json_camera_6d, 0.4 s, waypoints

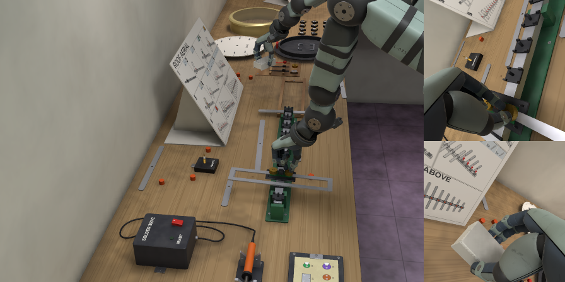R 182 -278 1857, 4 86 51, -66 -36 66, 32, tips 13 16 105, 20 61 105, 5 61 105, -9 36 47. L 193 66 1362, 8 87 49, 75 27 -60, 0, tips 12 -30 104, 14 -46 105, 6 -37 62, -9 -34 56. Base. Camera 1638, -5 -86 -51
{"right": {"position": [0.182, -0.278, 1.857], "rotation": [-0.749, 0.365, -0.552, -0.661, -0.357, 0.660], "gripper": 0.032, "thumb": [0.013, 0.016, 0.105], "index": [0.020, 0.061, 0.105], "middle": [0.005, 0.061, 0.105], "ring": [-0.009, 0.036, 0.047]}, "left": {"position": [0.193, 0.066, 1.362], "rotation": [0.656, -0.412, 0.632, 0.750, 0.269, -0.604], "gripper": 0.000, "thumb": [0.012, -0.030, 0.104], "index": [0.014, -0.046, 0.105], "middle": [0.006, -0.037, 0.062], "ring": [-0.009, -0.034, 0.056]}, "base": [0.000, 0.000, 0.000]}

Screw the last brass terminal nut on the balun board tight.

{"right": {"position": [0.181, -0.278, 1.855], "rotation": [-0.749, 0.367, -0.552, -0.661, -0.357, 0.660], "gripper": 0.018, "thumb": [0.015, 0.042, 0.097], "index": [0.019, 0.047, 0.102], "middle": [0.005, 0.048, 0.101], "ring": [-0.008, 0.035, 0.047]}, "left": {"position": [0.194, 0.073, 1.364], "rotation": [0.992, -0.099, 0.075, 0.112, 0.456, -0.883], "gripper": 0.001, "thumb": [0.012, -0.030, 0.104], "index": [0.013, -0.050, 0.106], "middle": [0.006, -0.037, 0.062], "ring": [-0.009, -0.034, 0.055]}, "base": [0.000, 0.000, 0.000]}
